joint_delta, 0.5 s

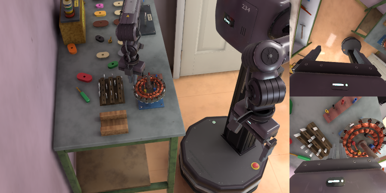R joints 88 52 -115 100 -63 -6 101, 445 -261 97, 0 0 -100, -59 81 0, 10. L joints -17 140 18 91 -81 47 111, 459 407 468, 0 0 -100, 0 -100 0, 110. Torso joints 828. Base. Camera 951 705 1269, -33 -56 -76, -85 53 -3

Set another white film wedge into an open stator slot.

R544516466465503544345501 L501502500499498502498500 T499 B500500500
